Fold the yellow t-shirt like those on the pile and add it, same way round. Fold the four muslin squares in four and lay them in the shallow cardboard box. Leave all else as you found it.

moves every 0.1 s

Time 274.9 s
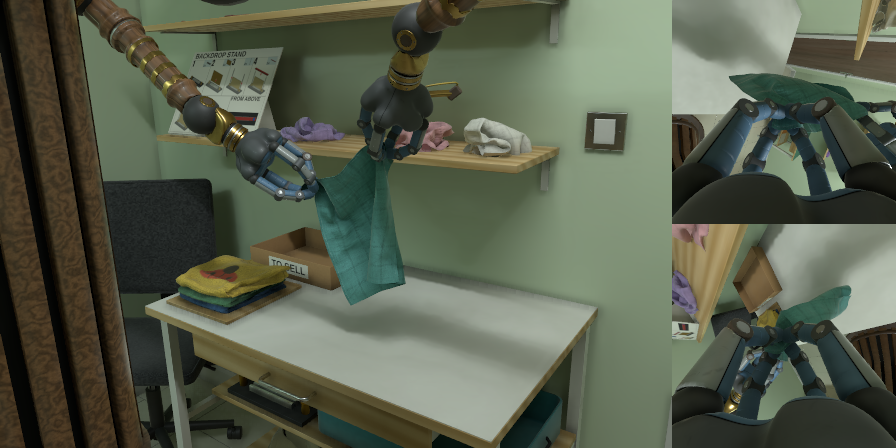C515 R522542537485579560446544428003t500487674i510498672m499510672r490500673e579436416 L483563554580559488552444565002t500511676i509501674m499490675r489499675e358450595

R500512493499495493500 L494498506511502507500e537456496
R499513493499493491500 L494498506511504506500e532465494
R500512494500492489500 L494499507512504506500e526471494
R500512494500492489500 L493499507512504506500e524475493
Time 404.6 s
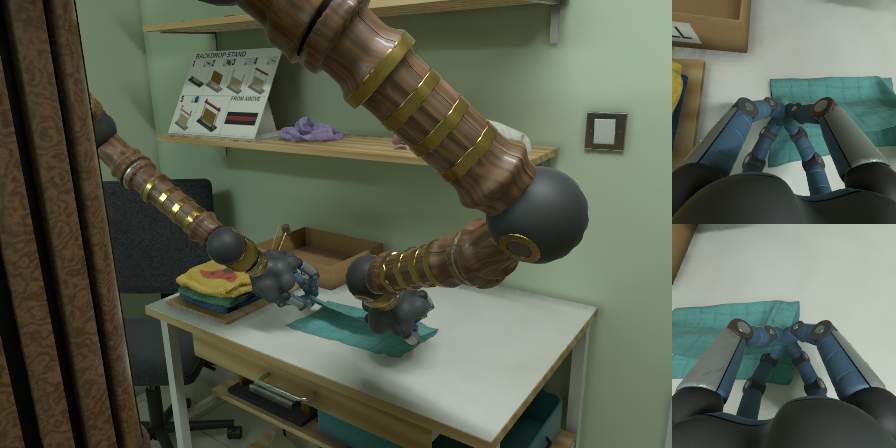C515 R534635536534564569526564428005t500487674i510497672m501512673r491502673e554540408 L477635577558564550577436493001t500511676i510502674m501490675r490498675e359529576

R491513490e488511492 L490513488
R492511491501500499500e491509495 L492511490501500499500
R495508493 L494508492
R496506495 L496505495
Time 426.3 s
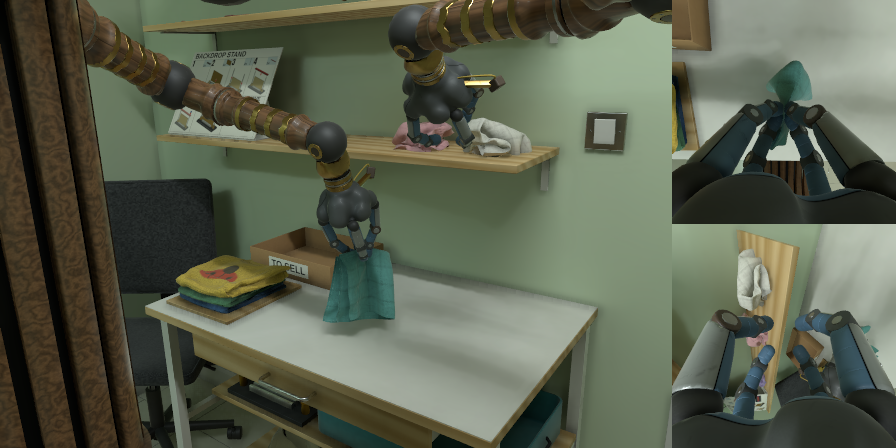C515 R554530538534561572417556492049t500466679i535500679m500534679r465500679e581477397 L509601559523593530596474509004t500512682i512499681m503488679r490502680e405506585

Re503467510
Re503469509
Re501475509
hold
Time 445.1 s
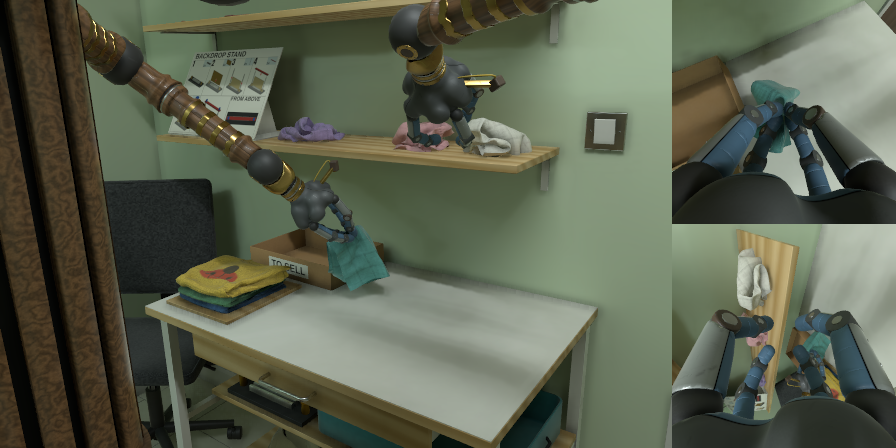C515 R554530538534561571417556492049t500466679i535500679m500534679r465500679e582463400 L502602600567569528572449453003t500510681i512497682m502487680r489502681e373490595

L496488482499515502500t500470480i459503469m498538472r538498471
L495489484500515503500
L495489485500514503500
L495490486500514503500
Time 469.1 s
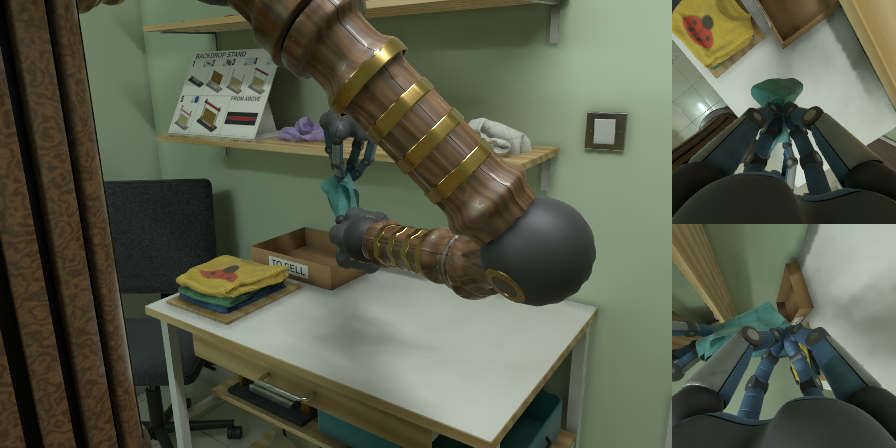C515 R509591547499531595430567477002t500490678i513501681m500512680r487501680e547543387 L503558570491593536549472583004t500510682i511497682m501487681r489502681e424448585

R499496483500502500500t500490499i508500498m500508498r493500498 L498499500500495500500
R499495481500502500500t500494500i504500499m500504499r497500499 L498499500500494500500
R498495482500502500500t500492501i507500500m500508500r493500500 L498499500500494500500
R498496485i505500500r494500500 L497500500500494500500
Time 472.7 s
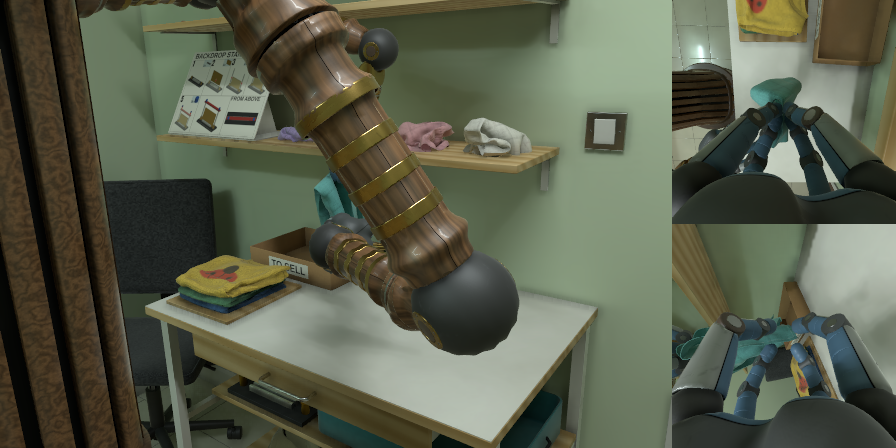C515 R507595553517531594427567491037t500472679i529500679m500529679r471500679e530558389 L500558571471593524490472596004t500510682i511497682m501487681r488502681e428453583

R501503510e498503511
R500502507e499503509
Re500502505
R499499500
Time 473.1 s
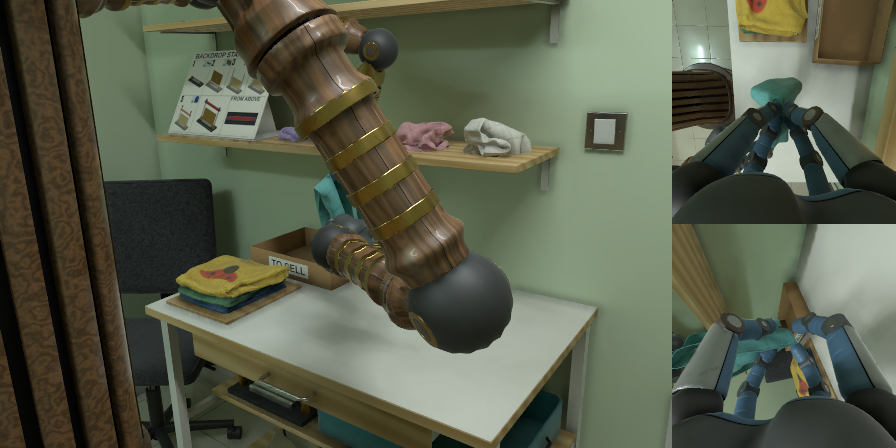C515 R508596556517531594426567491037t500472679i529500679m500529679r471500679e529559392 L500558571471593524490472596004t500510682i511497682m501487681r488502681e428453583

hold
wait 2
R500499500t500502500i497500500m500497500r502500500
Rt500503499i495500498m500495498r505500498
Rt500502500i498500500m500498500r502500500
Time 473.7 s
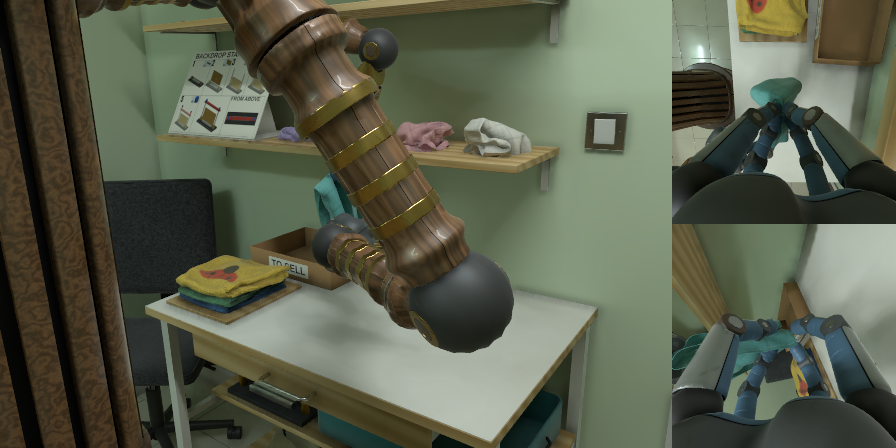C515 R508596556517531594426567491032t500474678i526500678m500526678r474500678e530559393 L500558571471593524490472596004t500510682i511497682m501487681r488502681e428453583

R499500500t500501500i498500500m500498500r501500500
Rt500508496i488500494m500488494r512500494
R499499500t500501500i499500500m500499500r501500500
Rt500501499i498500499m500498499r502500499
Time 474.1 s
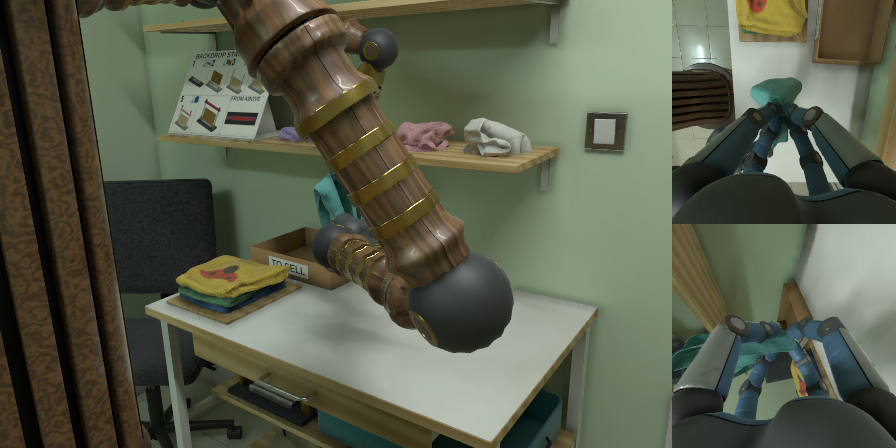C515 R508596556517531594426567491023t500477677i521500676m500521676r479500676e529559393 L500558571471593524490472596004t500510682i511497682m501487681r488502681e428453583

Rt500505498i492500497m500492497r507500497
Rt500513493i481500489m500481489r518500490
Rt500497502i504500503m500504503r496500503
Rt500495503i505500504m500506504r494500504
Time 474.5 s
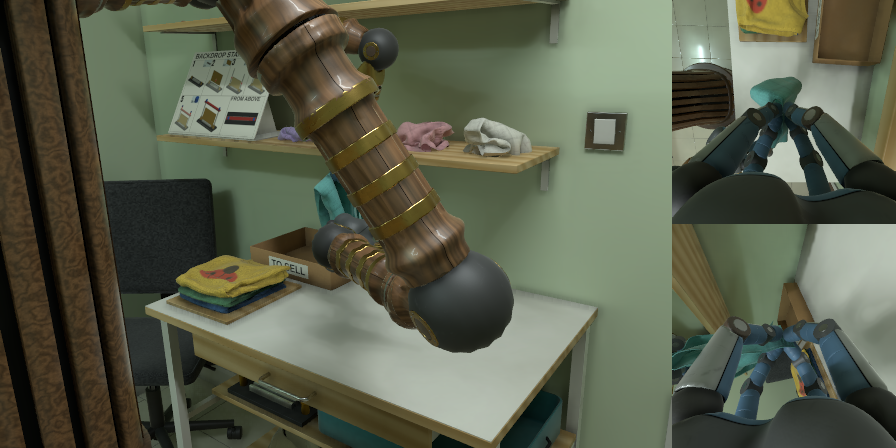C515 R508596556517531594426567491015t500481676i516499675m500516675r483500675e530559393 L500558571471593524490472596004t500510682i511497682m501487681r488502681e428453583

Rt500500501i498501500m501498500r501500500
Rt500508496i488500494m500489494r511500494
Rt500509496i487500493m500487493r512500494
Rt500509495i487501492m501487492r513500493
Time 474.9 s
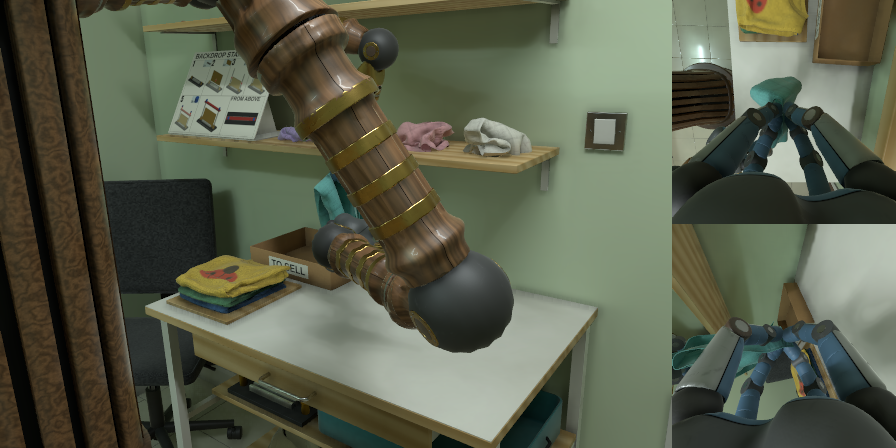C515 R508596556517531594426567491006t500485674i511498673m498512673r487500673e530559393 L500558571471593524490472596004t500510682i511497682m501487681r488502681e428453583

Rt500510494i485502490m501485490r515500491
Rt500513492i480502486m502480486r520500487
Rt500514492i479502486m502479486r521499486
Rr521499486
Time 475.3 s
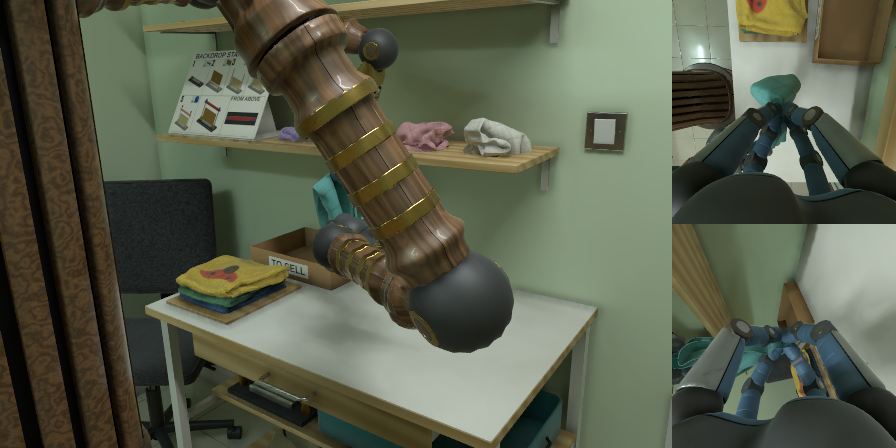C515 R508596556517531594426567491004t500487674i509497672m499510672r488501673e529559393 L500558571471593524490472596004t500510682i511497682m501487681r488502681e428453583

hold
Rt500514491i480503486m501479486r522499486
Rr522499485
Ri479503485m501479485
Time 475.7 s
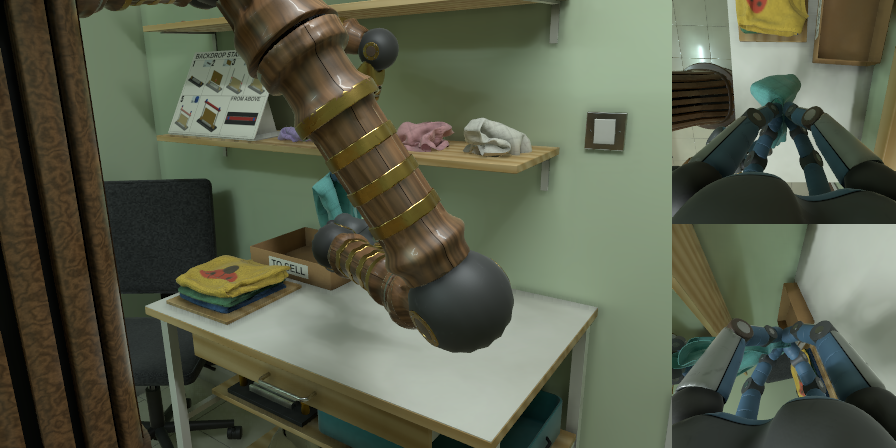C515 R508596556517531594426567491004t500486674i509497673m499510673r488501673e530559393 L500558571471593524490472596004t500510682i511497682m501487681r488502681e428453583

hold
hold
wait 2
R500497498499500500500 L496501501500502498500
R502494496 L493504502499504495500t500482490
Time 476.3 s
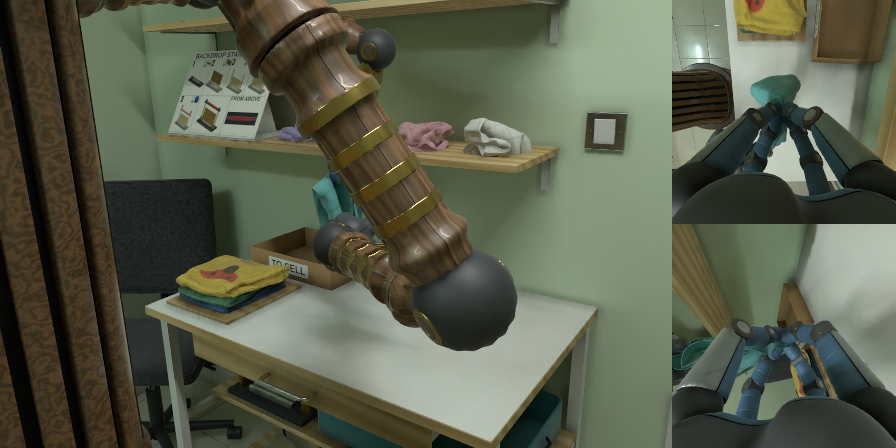C515 R509595555517531593426567491004t500486674i509497673m499510673r488501673e530558393 L500558571474593524491473596004t500510682i511497682m501487681r488502681e427453584

R504491494498499500500 L491506504498507493500t500487492i483503490m499516491r517498490
R504489493498498500500 L489508504497509491500t500493495i490503494m499511495r510498495
R505488493498498500500 L489509505497510490500t500503496i505503498m499500497r499498497
R505489493497499500500 L489508504497510490500t500497497i497503497m499505498r503498498
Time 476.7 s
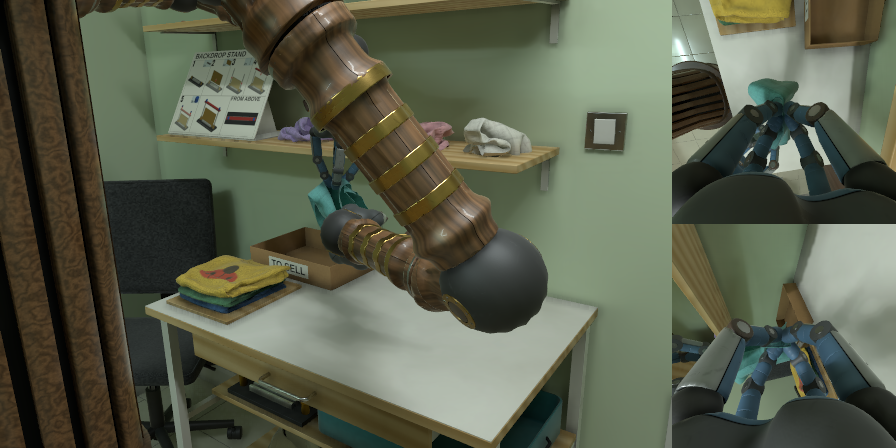C515 R511591553515535593427567487004t500486674i509497673m499510673r488501673e538553391 L496562573490597523501477597007t500513680i513498681m501486680r488502680e415454590

R504490494498498501500 L490507503497510490500t500502497i502503496m499500498r498497498
R504491494498498501500 L491506503497510490500i501503496m499501498r499498498e470502510
R504490495498499500500 L493506502498509491500t500507497i507503496m499495497r493498497e474503508
R504491496498499500500 L494505500499507493500t500503499i503502498m499498498r497498498
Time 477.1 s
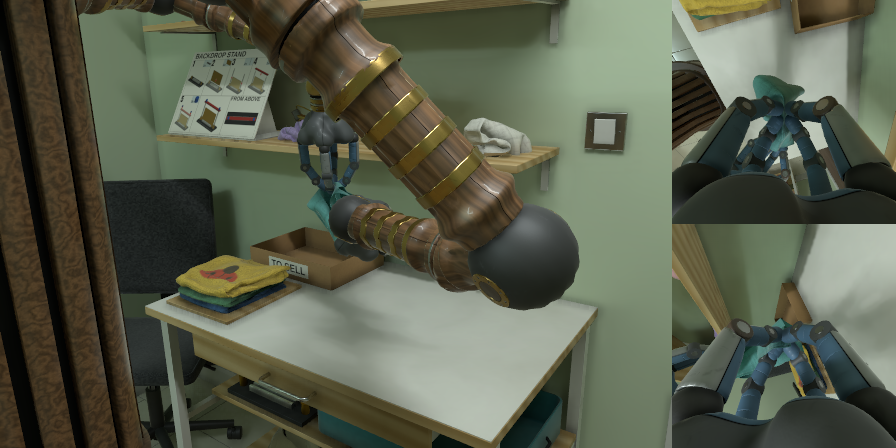C515 R513587550513538592426565483004t500486674i509497673m499510673r488501673e545546391 L494565574506598521512479597012t500517677i516501677m500485677r484500677e401454594

R503493497498499500500 L494505500500506494500t500507500i508501500m499492500r492498500
R503493497498499500500 L495504500501505494500t500505501i506499502m500493501r494500501
R503494497 L496504499501504494500t500506501i506499502m500493501r494501501
R502494497499499500500e507493500 L496503499500504494500t500504501i505499502m501495501r495501501
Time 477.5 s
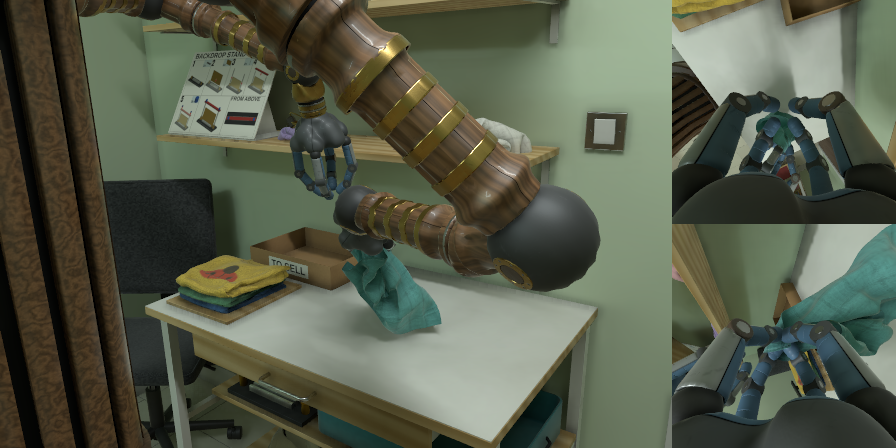C515 R515585549511540591426565481004t500486674i509497673m499510673r488501673e550542392 L493568574516596521518476596026t500523678i523501678m499477678r477500678e394457596

R502494497498499500500 L495503499501504495500t500504501i505499501m501495501r495501501
R502494497498499500500 L496503499501504495500
R502494497 L496503499501504495500t500504500i504500500m500495500r496500500
R501493497499499500500 L495503499501505495500i502500500m500498500r498500500
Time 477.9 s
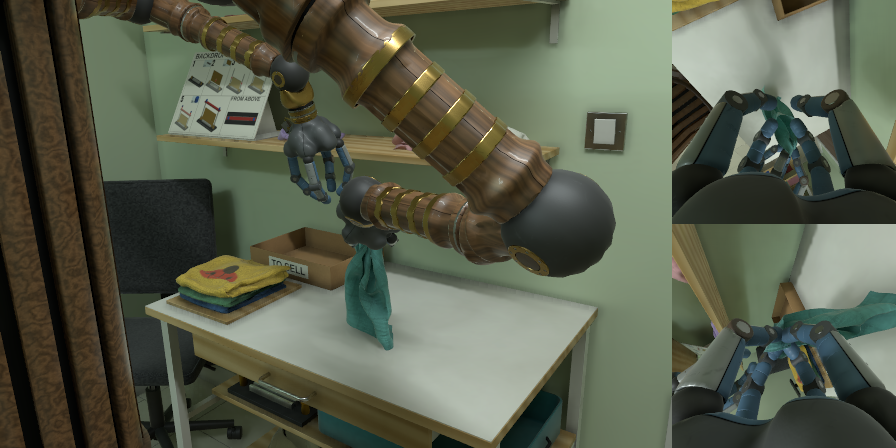C515 R516582548510542590427564478004t500486674i509497673m499510673r488501673e553538392 L492569574525595521522473594036t500528679i528500679m500472679r472500679e388459597

R502492497498499500500 L494503498501505494500t500505500i505500500m500495500r495500500
R502491497498499500500 L494503499501505494500t500502500i503500500m500498500r497500500
R502489497497499501500 L491504500501505492500t500504500i505500500m500495500r495500500
R503486497495499501500 L488504501502506489500i503500500m500497500r497500500
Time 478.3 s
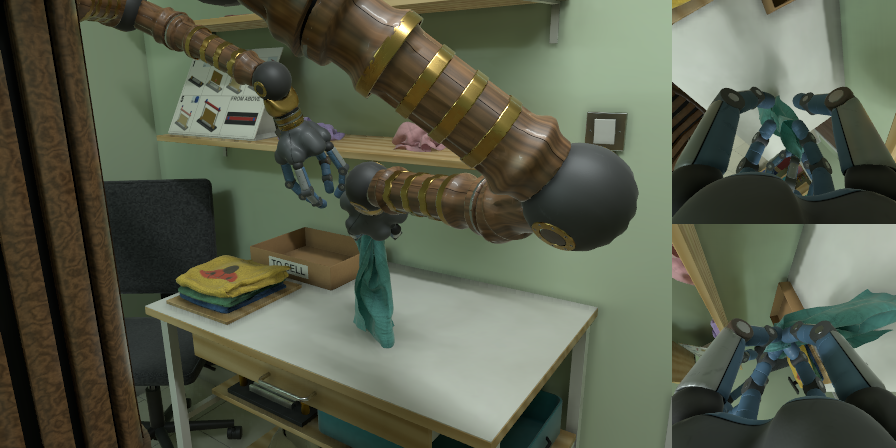C515 R518578547508546588426563474004t500486674i509497673m499510673r488501673e559532393 L489571574537591521526469591044t500532679i532500679m500468679r468500679e379462598

R503482497494499500500 L483504501503507488500t500504500i504500500m500496500r496500500
R504479497494499500500 L479504501504507488500
R503477497494498501500 L477505501503507487500t500503500i503500500m500497500r497500500
R503475497493498501500 L476504501503507487500i503500500m500497500r497500500
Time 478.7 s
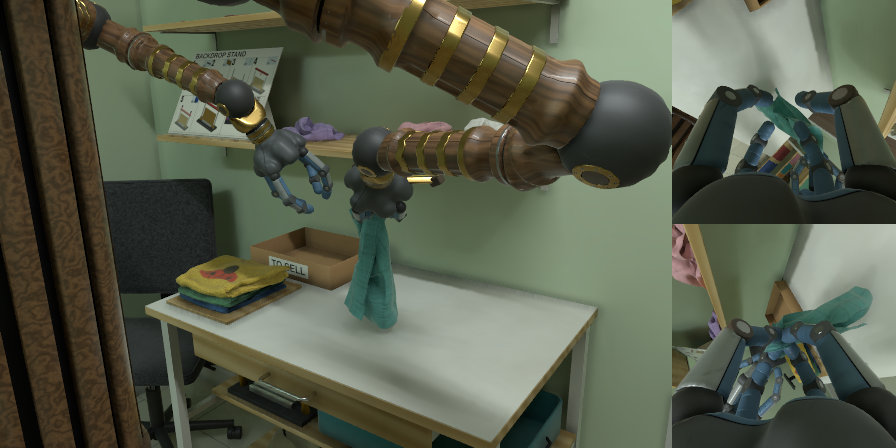C515 R520569546506554584427559467004t500486674i509497673m499510673r488501673e569517399 L481573575555581520529459586051t500536679i536500679m500465679r464500679e357471596

R503474497493499500500e521461516 L476505500503506488500t500503500i503500500m500497500r497500500
R503474497494499500500 L477505499503506488500i503500500m500497500r497500500
R503474497494498501500 L480505497503507488500t500503500i503500500m500497500
R501473498494499501500 L483506495503506488500i502500500r498500500
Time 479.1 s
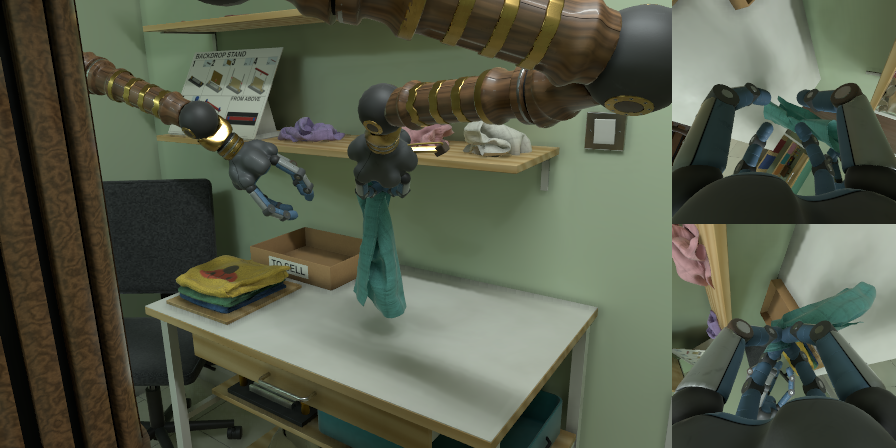C515 R521558544504562578427555460004t500486674i509497673m499510673r488501673e577499405 L472574574571569518530449581058t500539679i539500679m500461679r461500679e333483588

R500474500493503502500 L488507492503505488500
R499475502492506504500 L491507491502504489500
R499475504492508505500 L492507491501502491500
R499475505492510505500 L493508490502501491500
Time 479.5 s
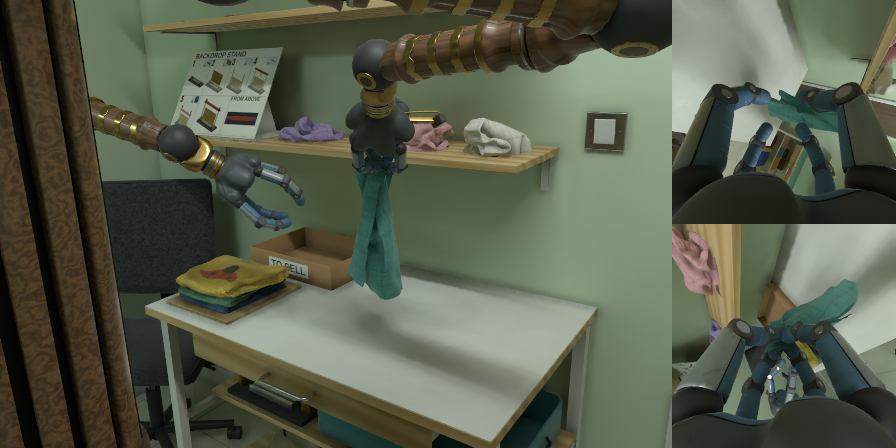C515 R521547545507572569420546461004t500486674i509497673m499510673r488501673e581485415 L469577570581556516525442577059t500540679i540500679m500461679r460500679e317499576

R498475506492510506500 L494509489502502491500
R497474508492510506500 L494510488501502491500
R497474509491510505500 L495510488501502491500
R496474510491509505500 L496510487501502491500
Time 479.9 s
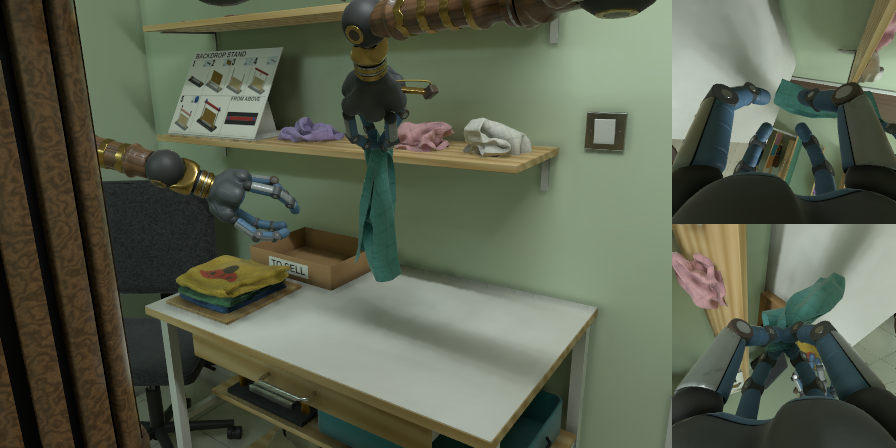C515 R520536549511581558411534469003t500487674i509497673m499510673r488501673e581474429 L467582565589544515519437575059t500540679i540500679m500461679r460500679e307514561

R497476510493508505500 L498510487501501492500
R497479509494508504500 L500508488501501493500
R497484506495506503500 L501506489501501495500
R498488504497504502500 L501504492501501496500
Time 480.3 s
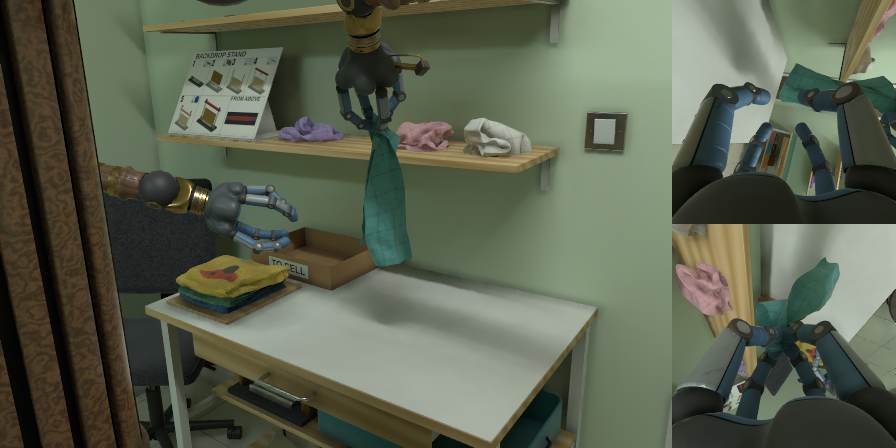C515 R518528553511586549406526476003t500487674i509497673m499510673r488501673e579466439 L467585561593535514514434574059t500540679i540500679m500461679r460500679e303527547

hold
R500498500
R500500499500500500500
hold
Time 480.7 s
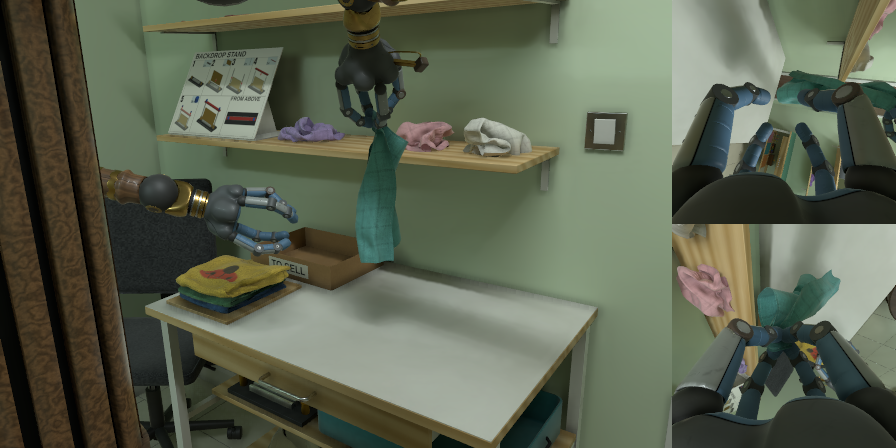C515 R518528553511587548406525477003t500487674i509497673m499510673r488501673e579465441 L468585560593534514513433573059t500540679i540500679m500461679r460500679e303529544

hold
hold
R500499497 L500499498
L501500497
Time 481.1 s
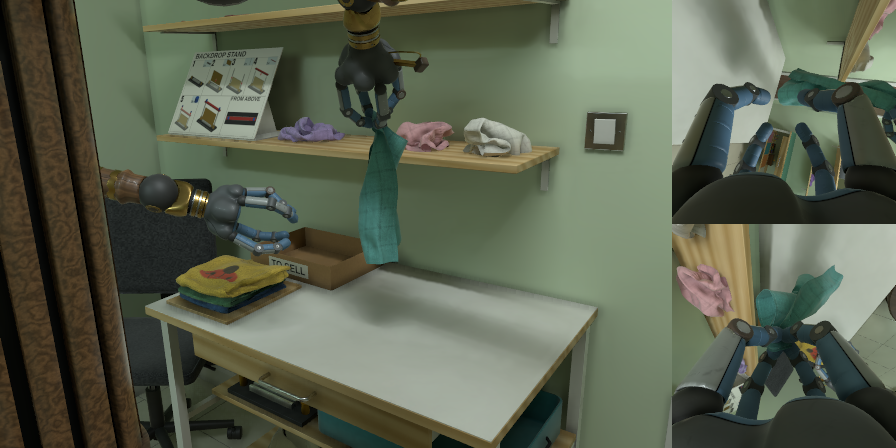C515 R518528553511587548406525477003t500487674i509497673m499510673r488501673e579465441 L468585560593534514513433574059t500540679i540500679m500461679r460500679e303529544

hold
hold
hold
hold
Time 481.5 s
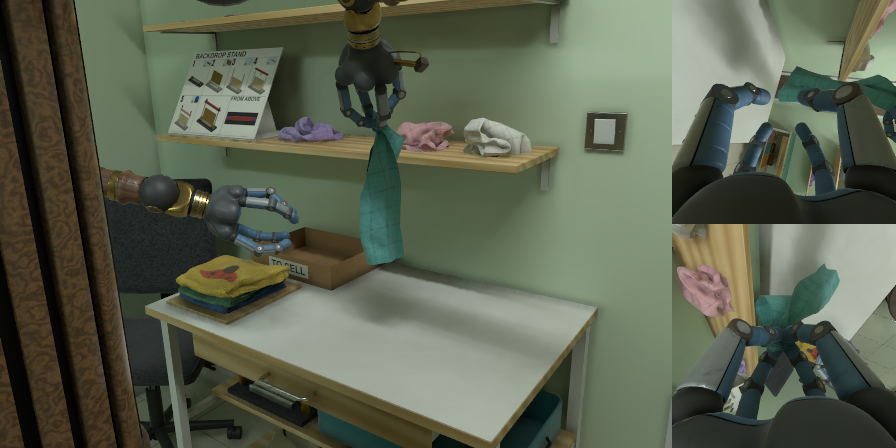C515 R518528553511587548406525477003t500487674i509497673m499510673r488501673e579465441 L468585560593534514513434574059t500540679i540500679m500461679r460500679e303529544

hold
hold
hold
hold
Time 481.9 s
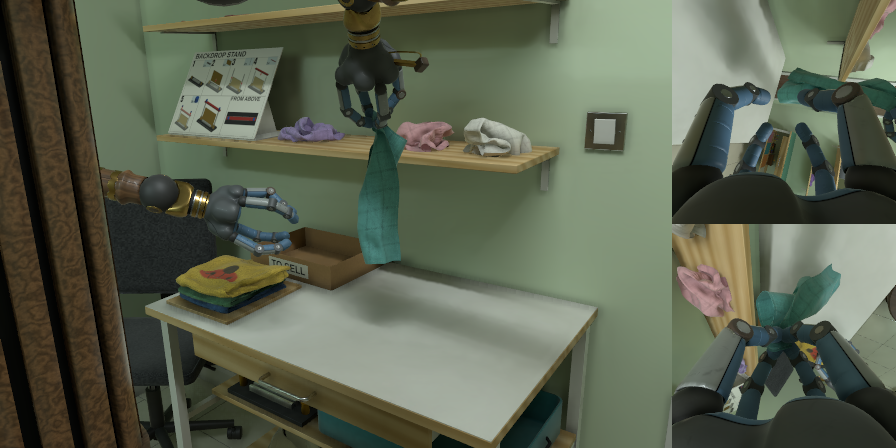C515 R518528553511587548406525477003t500487674i509497673m499510673r488501673e579465441 L468585560593534514513433574059t500540679i540500679m500461679r460500679e303529544

hold
hold
hold
hold
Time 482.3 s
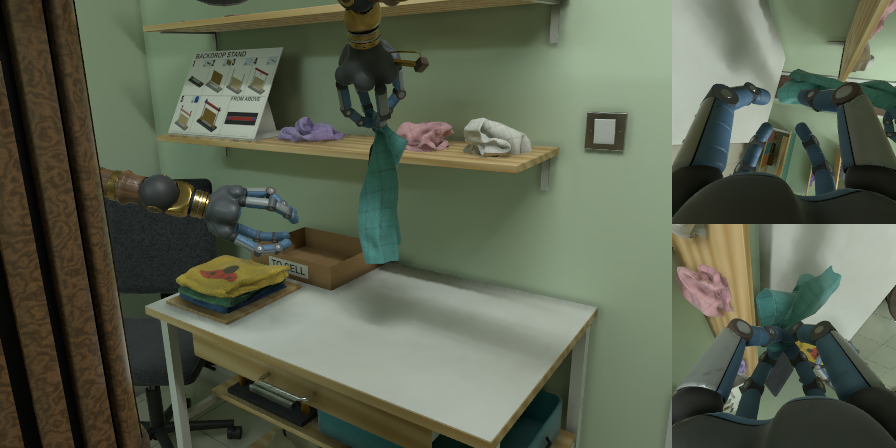C515 R518528553511587548406525477003t500487674i509497673m499510673r488501673e579465441 L468585560593534514513433574059t500540679i540500679m500461679r460500679e303529544

hold
hold
hold
hold
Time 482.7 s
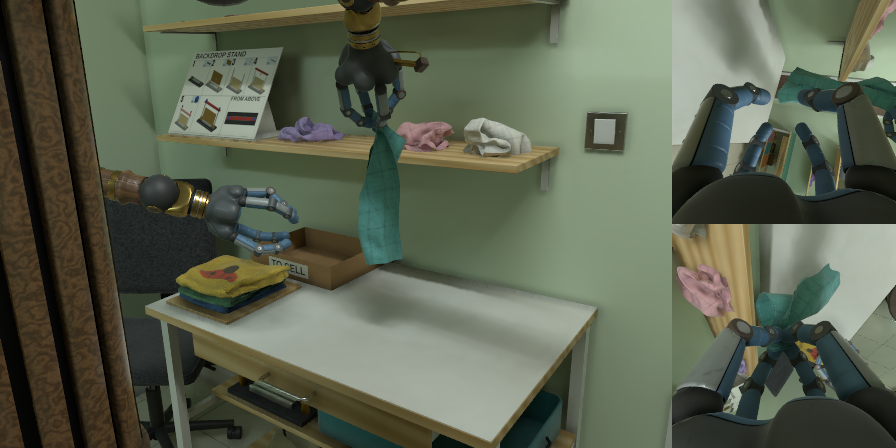C515 R518528553511587548406525477003t500487674i509497673m499510673r488501673e579465441 L468585560593534514513434574059t500540679i540500679m500461679r460500679e303529544

hold
hold
hold
hold
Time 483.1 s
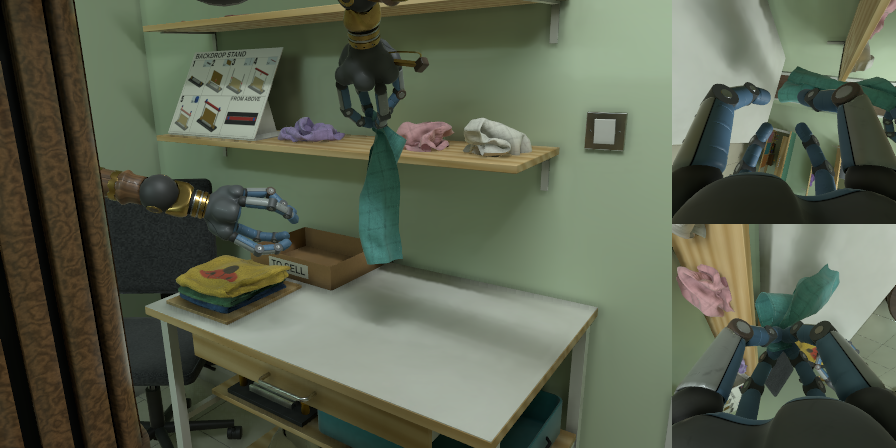C515 R518528553511587548406525477003t500487674i509497673m499510673r488501673e579465441 L468585560593534514513434574059t500540679i540500679m500461679r460500679e303529544

hold
hold
hold
hold
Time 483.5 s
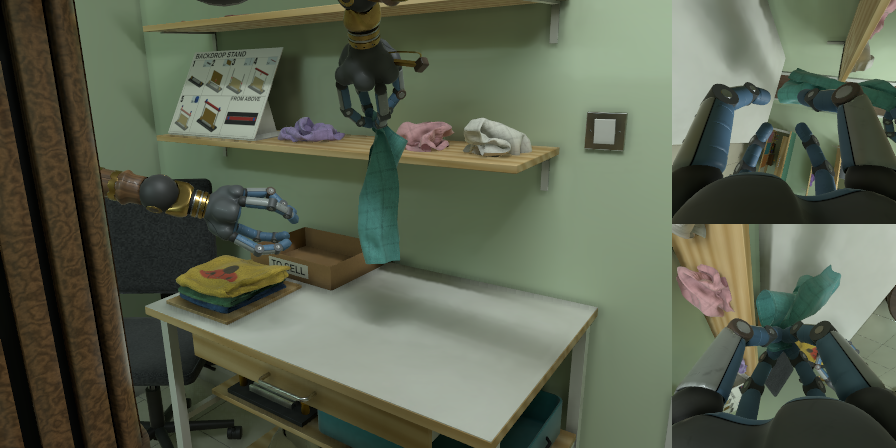C515 R518528553511587548406525477003t500487674i509497673m499510673r488501673e579465441 L468585560593534514513434574059t500540679i540500679m500461679r460500679e303529544

hold
hold
L505500500
L510500502
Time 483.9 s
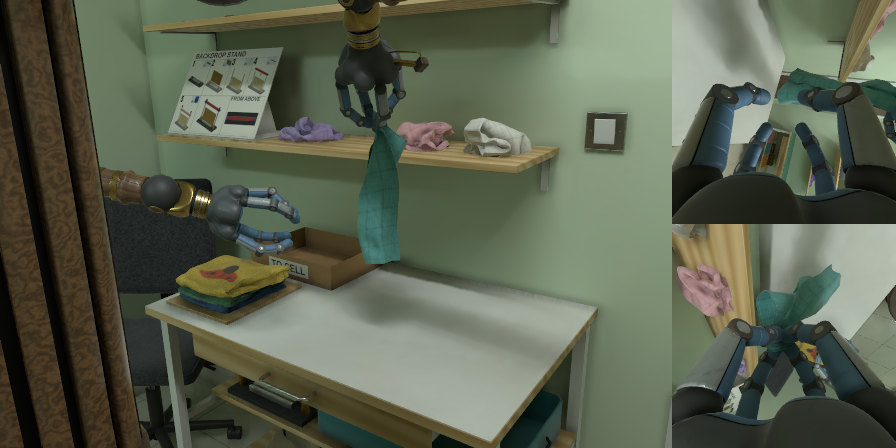C515 R518528553511587548406525477003t500487674i509497673m499510673r488501673e579465441 L469585560593534514513433573059t500540679i540500679m500461679r460500679e304530545

L516501504t500497499i495500499m500505499r505500499
L521503505t500498500i498500500m500502500r502500500
R500500498 L523503505t500497499i496500499m500504499r504500499
L523503505500501500500t500494498i492500497m500508497r508500497
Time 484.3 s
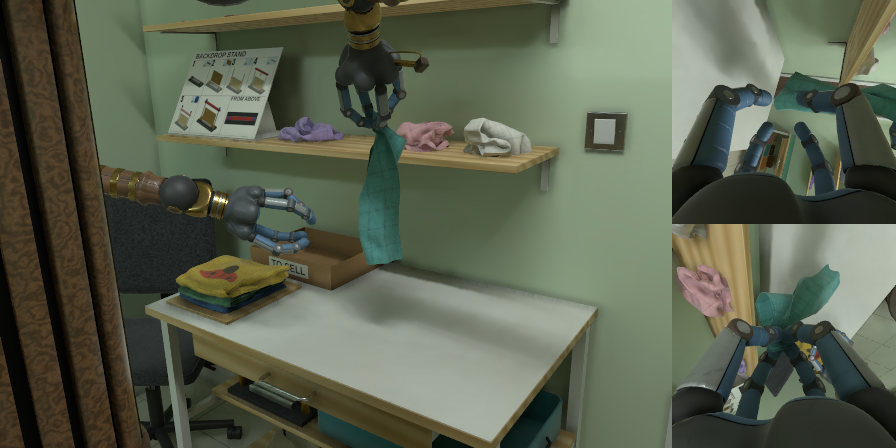C515 R518528553511587548406525477003t500487674i509497673m499510673r488501673e579465441 L479587563593534513514434574053t500537678i536500678m500464678r464500678e312532550

L523502505t500499500i499500500m500501500r501500500
L522502504t500498500i496500499m500504499r504500499
L520502504t500502502i502500502m500497502r497500502
L517502504t500499500i498500500m500502500r502500500
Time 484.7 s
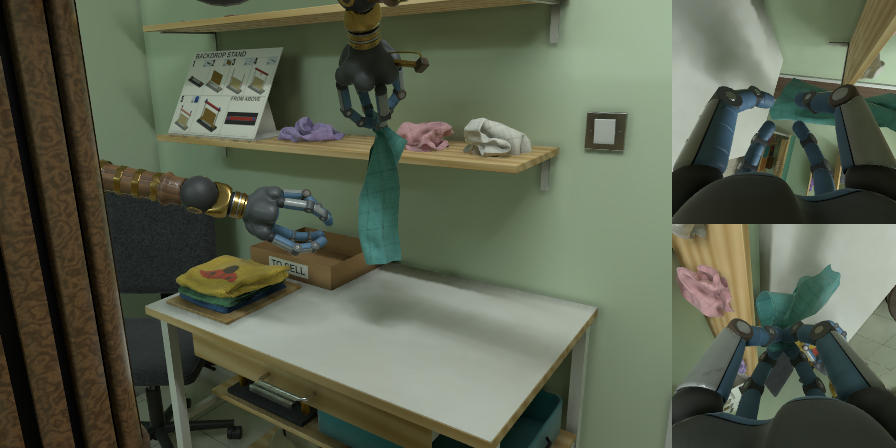C515 R518528553511587548406525477003t500487674i509497673m499510673r488501673e579465440 L488588566593534513514434574049t500535679i533500678m500467678r466500678e322535556

L513501503t500494498i492500497m500508497r508500497
L508500502t500500501i502500501m500498501r498500501
L504499500t500502501r496500502
hold
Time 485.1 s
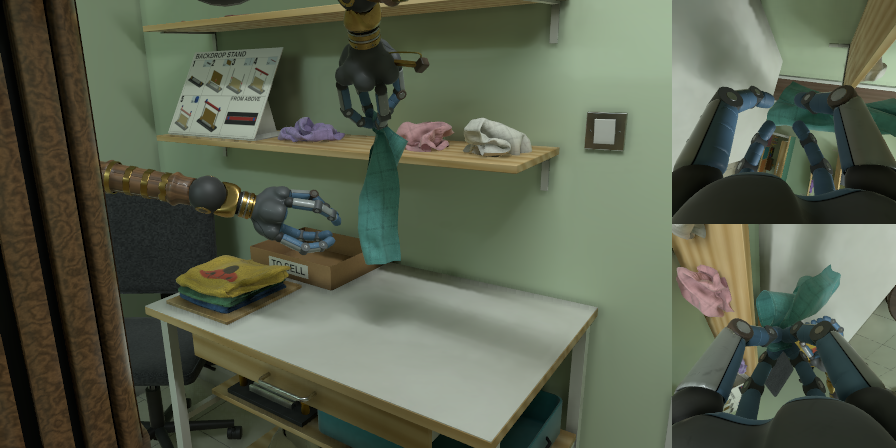C515 R518528553511587548406525477003t500487674i509497673m499510673r488501673e579465440 L492589567593534513514434573049t500534679i534500679m500466678r466500678e326536558

hold
hold
hold
hold
L505500498500501500500i499500500m500501500r501500500
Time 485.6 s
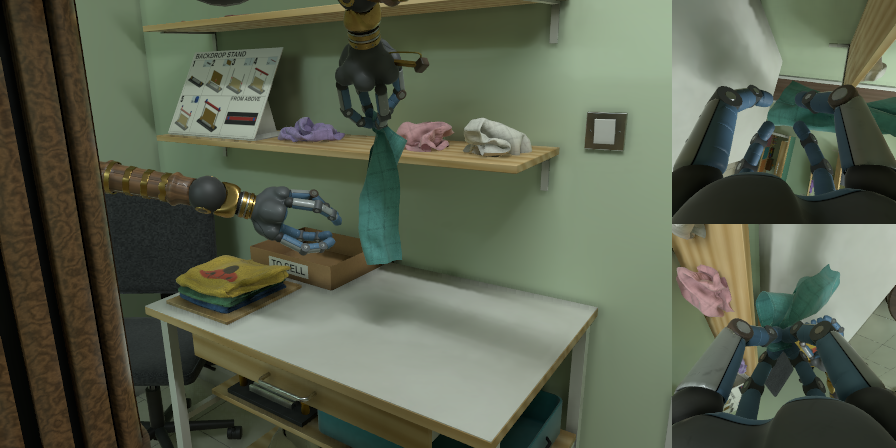C515 R518528553511587548406525477003t500487674i509497673m499510673r488501673e579465440 L492589567593534513514434573050t500535679i535500679m500465679r465500679e326536558

L511500497
L517502497500501500500t500496499i494500498m500505498r506500498
L521503497500501501500t500498500i499500500m500501500r501500500
L522503497501501500500t500498499i497500499m500503499r503500499
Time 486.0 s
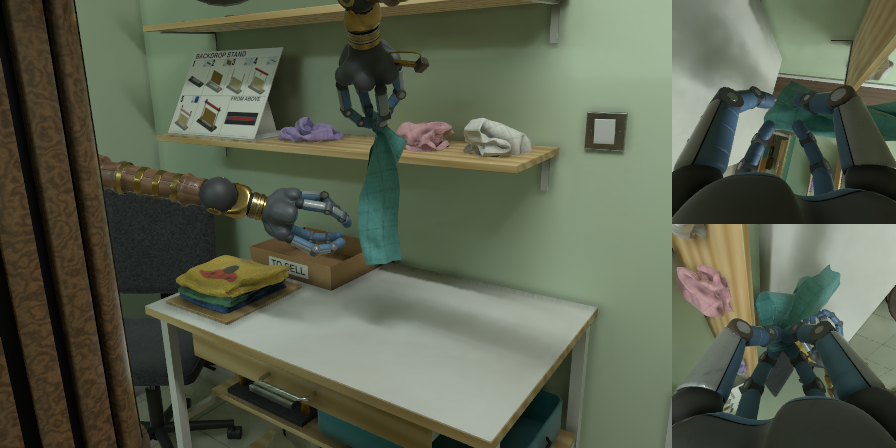C515 R518528553511587548406525477003t500487674i509497673m499510673r488501673e579465440 L499590566593534511516434573045t500533678i532500678m500468678r469500678e333537562

L521505499501501500500t500500501i500500501m500500501r499500501
L519505500t500498499i497500499m500502499r503500499
L516505500t500495498i493500497m500506497r507500497
L512504500t500500501i501500500m500500501r499500500
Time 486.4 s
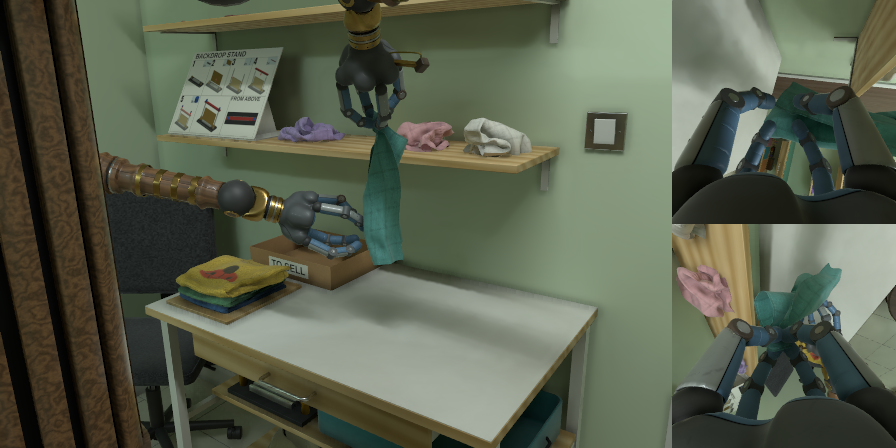C515 R518528553511587548406525477003t500487674i509497673m499510673r488501673e579465440 L508592567593534510517433573041t500530677i529500677m500470677r471500677e342539563

L508503500
Lt500503501
Li502500501r498500501
L499499500
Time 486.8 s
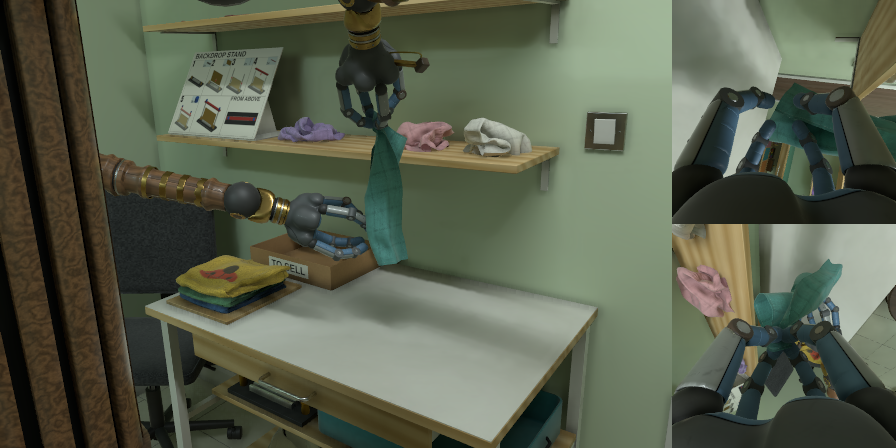C515 R518528553511587548406525477003t500487674i509497673m499510673r488501673e579465440 L510593567593534510517433573044t500532679i532500678m500468679r468500678e344540563

hold
hold
hold
hold
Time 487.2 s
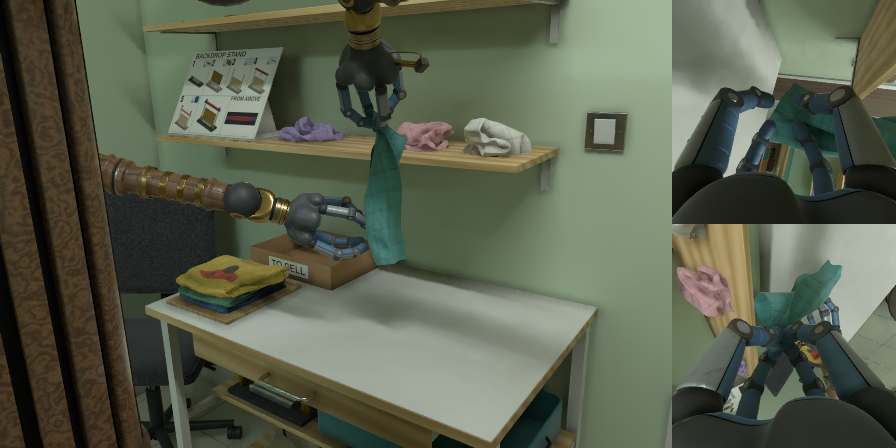C515 R518528553511587548406525477003t500487674i509497673m499510673r488501673e579465440 L510593567593534510516433573045t500533678i532500679m500468679r468500679e344540563

hold
hold
hold
hold
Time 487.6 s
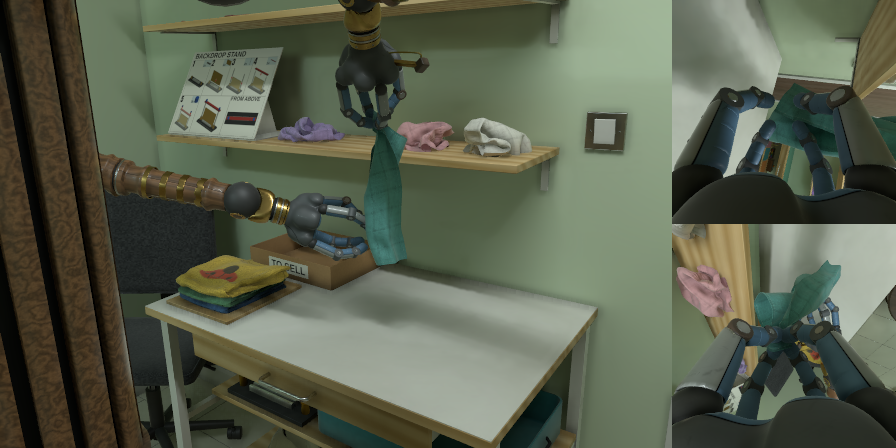C515 R518528553511587548406525477003t500487674i509497673m499510673r488501673e579465440 L510593567593534510516433573045t500533678i532500679m500468679r468500679e344540563

hold
L498498497
L496497494i501500500m500499499
L496497494
L497498494m500499500
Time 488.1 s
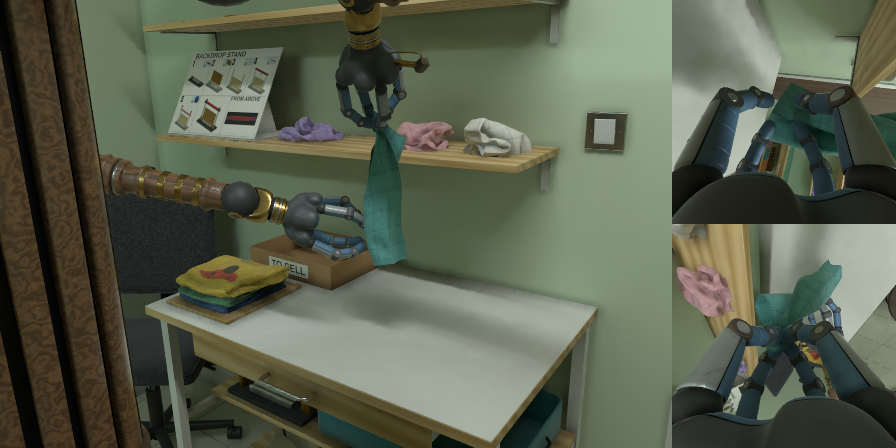C515 R518528553511587548406525477003t500487674i509497673m499510673r488501673e579465440 L509592566593534511516433573045t500532678i533500679m500468678r468500679e343540563

L500499494
L503501495
L504501497
L503501497
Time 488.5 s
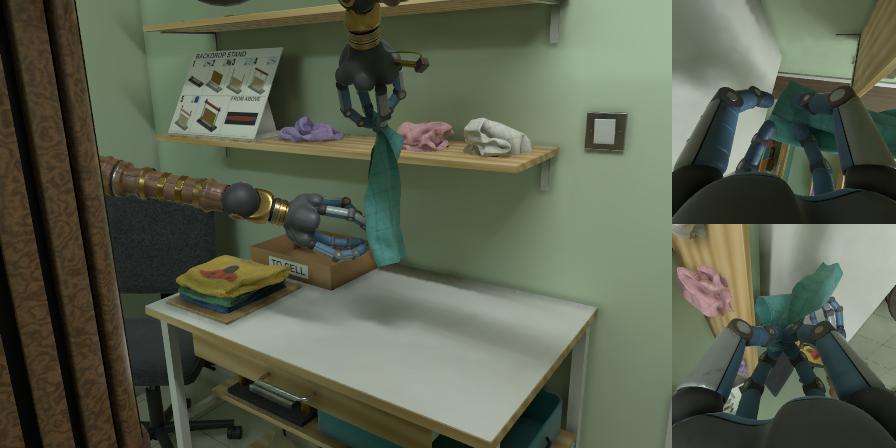C515 R518528553511587548406525477003t500487674i509497673m499510673r488501673e579465440 L510593564593534510516433573046t500532678i533500679m500467679r468500679e344541562

L501500498
L500499499
hold
hold
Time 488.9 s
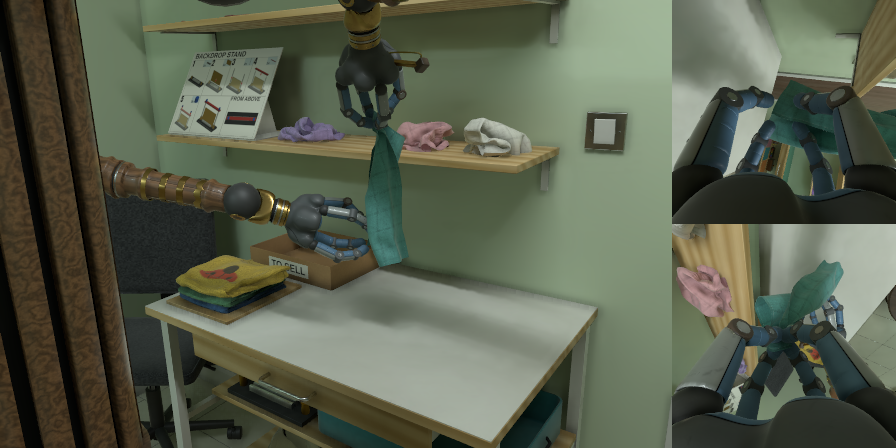C515 R518528553511587548406525477003t500487674i509497673m499510673r488501673e579465440 L511593564593534510516433573046t500532678i533500679m500467679r468500679e344541562

hold
hold
hold
hold
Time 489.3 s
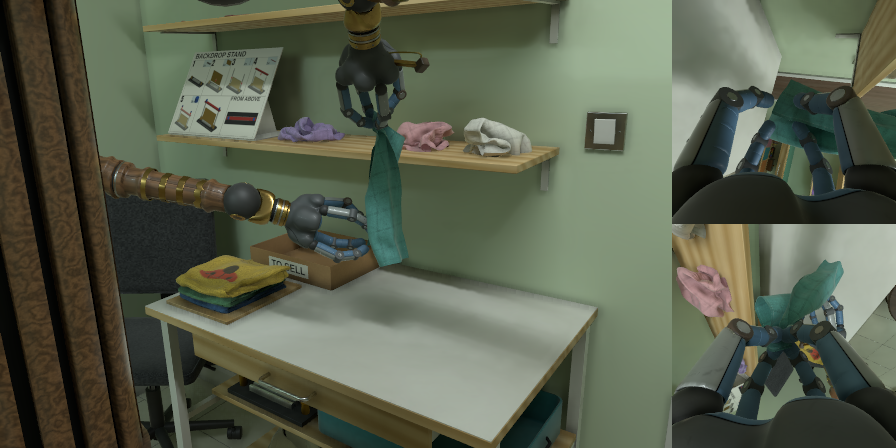C515 R518528553511587548406525477003t500487674i509497673m499510673r488501673e579465440 L511593564593534510516433573046t500532678i533500679m500467679r468500679e344541562

hold
hold
hold
hold
